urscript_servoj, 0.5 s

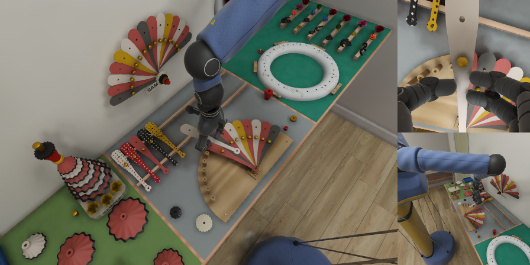R joints 84 28 -119 105 -60 -14 -117, 655 -108 878, 2 0 -100, 21 -98 1, 15, tips 0 -22 159, 15 17 161, -15 14 160. Torso joints 915. Base. Camera 377 166 1590, 40 -32 -86, -72 -69 -8
servoj([1.4681, 0.4885, -2.0734, 1.8293, -1.0538, -0.2455, -2.0484])
rq_move(230)
set_thumb([0.000, -0.022, 0.159])
set_index([0.015, 0.017, 0.161])
set_middle([-0.015, 0.014, 0.160])
set_torso([0.915])
set_base([0.000, 0.000, 0.0000])

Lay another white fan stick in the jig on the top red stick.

servoj([1.4529, 0.5485, -2.1085, 1.9784, -1.0503, -0.3321, -2.0838])
rq_move(255)
set_thumb([0.000, -0.019, 0.158])
set_index([0.015, 0.014, 0.160])
set_middle([-0.015, 0.014, 0.159])
set_base([0.000, 0.000, -0.0001])
